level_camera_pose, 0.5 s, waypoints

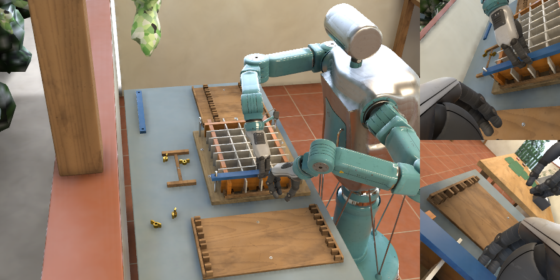R 185 1043 1351, 1 100 -1, 16 -1 -99, 21, tips 16 27 125, 24 63 126, 7 63 126. L 226 965 1141, 0 100 0, 76 0 -65, 16, tips 15 -31 124, 23 -62 126, 6 -62 126. Base. Camera 1933, 1 56 83, 100 -2 0
R546761588501600499516499401021t500500500i500500500m500500500 L556741535500600500576500435016t500500500i500500500m500500500 B500500500

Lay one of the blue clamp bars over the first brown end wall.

R546757588501600499516499401038t500492500i500509500m500509500 L553742536500600500578500438029t500507500i500493500m500493500
